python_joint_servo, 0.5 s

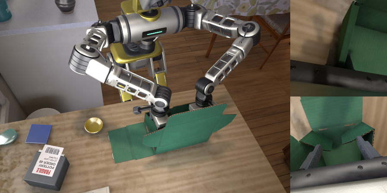R joints 117 27 -122 93 -65 71 -33, 467 -124 90, 0 1 -100, -100 3 0, 84. L joints 107 25 -121 102 -102 57 -103, 503 90 23, 37 -3 -93, -7 -100 0, 9. Torso joints 293. Base. Camera 882 -389 952, -53 26 -81, 36 93 6
right.servo_j([2.043, 0.470, -2.129, 1.626, -1.140, 1.243, -0.581])
right.gripper.move(0.084)
left.servo_j([1.865, 0.441, -2.112, 1.776, -1.786, 1.000, -1.792])
left.gripper.move(0.009)
torso.move(0.293)
base.move(0.000, 0.000, 0.000)

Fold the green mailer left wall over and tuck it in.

right.servo_j([2.082, 0.481, -2.103, 1.625, -1.121, 1.295, -0.596])
right.gripper.move(0.085)
left.servo_j([1.856, 0.435, -2.115, 1.764, -1.794, 0.995, -1.783])
left.gripper.move(0.000)
